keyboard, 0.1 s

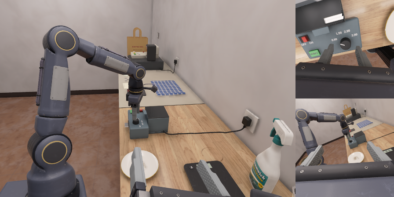R 46 219 207, -13 9 99, 95 30 10, 110. L -45 452 738, 0 100 0, -17 0 -99, 54. Camera 572, 1 44 90, 100 -3 0

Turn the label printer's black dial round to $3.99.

L> f9 x12
